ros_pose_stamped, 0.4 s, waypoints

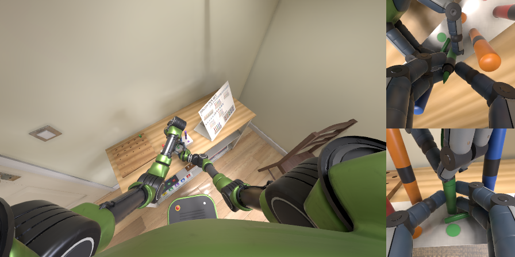R 542 49 65, 88 46 -11, 46 -89 0, 8, tips 0 -13 144, 12 12 146, -12 12 146. L 547 53 110, -2 -10 -99, 37 92 -10, 9, tips 0 14 145, 12 -13 146, -12 -11 145. Base. Camera 103 -11 939, 53 -8 -84, -15 -99 0
right_pose: {position: {x: 0.5421, y: 0.0486, z: 0.0646}, orientation: {x: -0.723, y: -0.178, z: -0.648, w: 0.159}}
right_gripper: {position: 0.0076}
right_thumb: {thumb_x: 0.0000, thumb_y: -0.0128, thumb_z: 0.1442}
right_index: {index_x: 0.0115, index_y: 0.0119, index_z: 0.1461}
right_middle: {middle_x: -0.0115, middle_y: 0.0119, middle_z: 0.1463}
left_pose: {position: {x: 0.5473, y: 0.0530, z: 0.1101}, orientation: {x: 0.188, y: 0.981, z: -0.051, w: 0.001}}
left_gripper: {position: 0.0086}
left_thumb: {thumb_x: 0.0000, thumb_y: 0.0136, thumb_z: 0.1446}
left_index: {index_x: 0.0115, index_y: -0.0133, index_z: 0.1463}
left_middle: {middle_x: -0.0115, middle_y: -0.0108, middle_z: 0.1451}
base: {forward: 0.0000, left: 0.0000, turn_left: 0.000}

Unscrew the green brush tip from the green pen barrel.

right_pose: {position: {x: 0.5421, y: 0.0484, z: 0.0645}, orientation: {x: -0.723, y: -0.178, z: -0.648, w: 0.159}}
right_gripper: {position: 0.0000}
right_thumb: {thumb_x: 0.0000, thumb_y: 0.0080, thumb_z: 0.1345}
right_index: {index_x: 0.0115, index_y: -0.0082, index_z: 0.1368}
right_middle: {middle_x: -0.0115, middle_y: -0.0104, middle_z: 0.1347}
left_pose: {position: {x: 0.5477, y: 0.0502, z: 0.1106}, orientation: {x: 0.533, y: 0.844, z: -0.042, w: -0.028}}
left_gripper: {position: 0.0200}
left_thumb: {thumb_x: 0.0000, thumb_y: 0.0186, thumb_z: 0.1446}
left_index: {index_x: 0.0115, index_y: -0.0183, index_z: 0.1463}
left_middle: {middle_x: -0.0115, middle_y: -0.0179, middle_z: 0.1461}
base: {forward: -0.0001, left: -0.0002, turn_left: 0.000}
